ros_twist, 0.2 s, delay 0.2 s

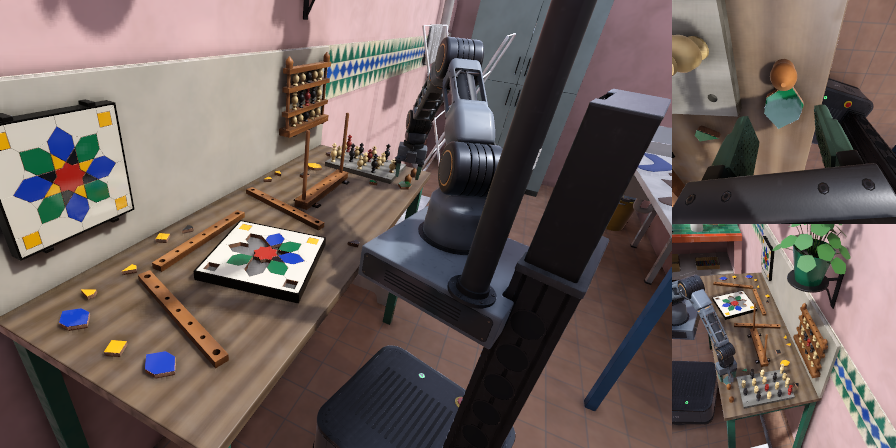R 399 -380 53, 1 0 -100, -88 -47 0, 59. Base. Camera -200 799 561, 52 -69 -50, -76 -64 10

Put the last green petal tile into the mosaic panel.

twist: {linear: {x: -0.002, y: 0.004, z: -0.053}, angular: {x: 0.00, y: 0.00, z: -0.52}}
gripper: {position: 0.059}
cmd_vel: {linear: {x: 0.000, y: 0.000}, angular: {z: 0.00}}
